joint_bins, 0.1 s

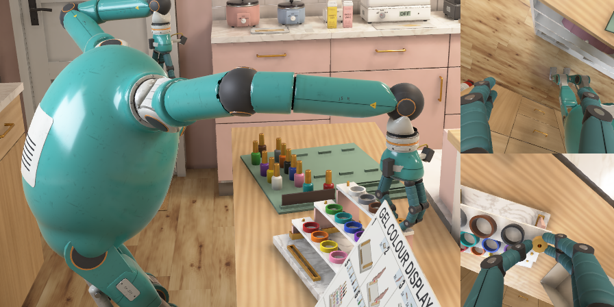R joints 67 111 -63 60 115 -84 47, 362 -722 151, 0 -1 -100, 21 -98 1, 15, tips 0 -15 145, 12 16 146, -12 18 146. L joints 121 125 -74 143 -60 96 -44, 265 349 218, 0 0 -100, 0 -100 0, 126, tips 0 75 145, 12 -74 147, -12 -74 147. Torso joints 414. Base. Camera -430 -1718 750, 38 86 -34, 91 -42 -4

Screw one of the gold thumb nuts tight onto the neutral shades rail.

126 127 130 127 127 128 172 1 128 128 128 128 128 128 128 128 128 128 128 128 128 128 128 128 255 128 128 128 128 128 128 128 128 128 128 128 128 128
